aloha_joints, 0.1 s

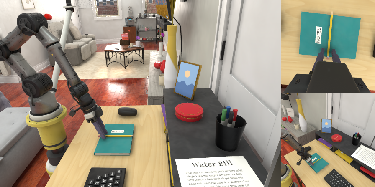R joints 9 -33 85 107 33 5 -42, 265 -29 30, 30 0 -95, 1 -100 0, 25. Camera 502 -715 562, -8 90 -43, 100 6 -5
[0.153, -0.580, 1.480, 1.864, 0.576, 0.090, -0.726, 0.31]

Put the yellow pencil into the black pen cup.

[0.153, -0.579, 1.479, 1.865, 0.575, 0.090, -0.726, 0.00]
